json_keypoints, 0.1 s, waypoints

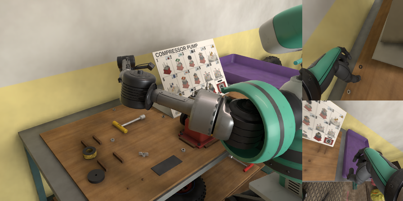R 416 -343 284, 0 1 -100, 100 -9 0, 12, tips 17 28 107, 18 66 108, 6 43 74, -10 41 66, -21 38 59. L 712 275 66, 1 0 -100, -91 40 -1, 41, tips 15 -4 125, 16 -77 110, 6 -43 74, -10 -40 66, -21 -39 60. Base. Camera -297 638 578, 81 -37 -46, -41 -91 1
{"right": {"points": [415.7, -344.1, 404.2, 400.2, -341.5, 284.2, 432.0, -344.3, 284.2], "thumb": [17.4, 27.7, 106.5], "index": [17.6, 66.2, 108.1], "middle": [6.3, 43.2, 73.9], "ring": [-9.6, 40.5, 65.8], "little": [-21.0, 38.5, 59.2]}, "left": {"points": [710.4, 275.8, 186.4, 683.7, 287.6, 66.1, 739.6, 262.9, 66.8], "thumb": [15.3, -4.2, 124.5], "index": [15.7, -77.5, 109.9], "middle": [6.2, -43.2, 74.3], "ring": [-9.7, -40.2, 66.0], "little": [-21.4, -39.0, 59.5]}, "base": [0.0, 0.0, 0.000]}

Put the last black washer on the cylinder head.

{"right": {"points": [415.4, -344.0, 404.3, 399.8, -341.3, 284.3, 431.8, -344.1, 284.4], "thumb": [16.9, 27.1, 106.5], "middle": [6.3, 43.2, 74.0], "ring": [-9.7, 40.9, 65.1], "little": [-20.7, 38.5, 59.3]}, "left": {"points": [713.1, 271.2, 163.3, 693.8, 280.5, 42.9, 736.6, 261.4, 43.7], "thumb": [16.0, -15.2, 107.9], "index": [16.8, -69.7, 107.4], "middle": [6.2, -43.2, 74.4], "ring": [-9.7, -40.3, 66.2], "little": [-20.8, -38.2, 58.7]}, "base": [-0.1, -0.6, -0.001]}
